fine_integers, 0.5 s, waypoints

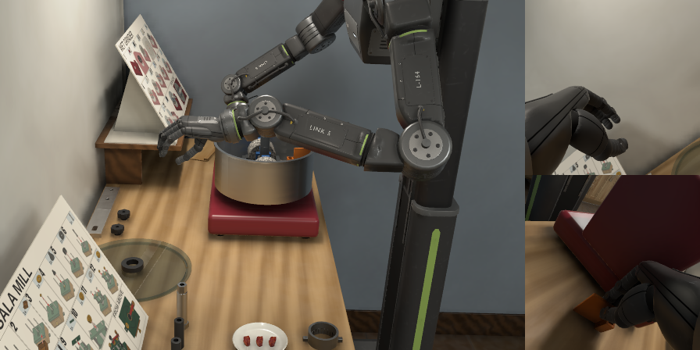R 351 -331 56, -2 10 -99, -23 97 10, 1, tips 12 30 105, 20 42 106, 5 45 105, -8 34 56, -18 33 50. L 501 310 303, 57 0 -82, -82 0 -57, 22, tips 12 -22 104, 18 -57 106, 3 -57 106, -11 -58 102, -23 -59 92. Base. Camera 376 1508 795, -4 -91 -40, -100 2 5
35060,-33140,5575,3622,-31033,-1627,76,1230,3004,10482,2004,4219,10553,505,4461,10491,-815,3377,5558,-1784,3260,5013,50077,30972,30346,-18698,18709,-5883,2244,1250,-2183,10424,1818,-5656,10560,283,-5719,10561,-1067,-5757,10249,-2290,-5909,9189,0,0,0

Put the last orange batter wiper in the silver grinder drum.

35614,-33195,9015,3628,-31034,-1629,0,1483,5192,9656,1765,3530,10220,463,3624,10073,-812,3376,5149,-1680,3261,4662,50102,30951,30348,-18713,18714,-5893,2239,1250,-2182,10425,1813,-5634,10553,286,-5689,10554,-1065,-5761,10246,-2346,-5919,9189,-3,-7,1
